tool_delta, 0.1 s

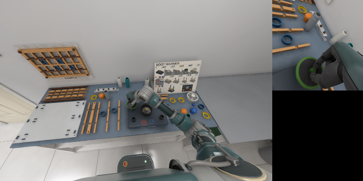R -35 590 352, 0 100 1, -71 -1 70, 3, tips 15 31 124, 17 54 126, 7 45 63, -10 42 56, -22 41 51. Base. Camera 726, 0 78 62, 100 0 0

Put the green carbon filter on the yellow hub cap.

R480455491501500500497t501509498i501491497m500500500r500502499l500501500 B500500500
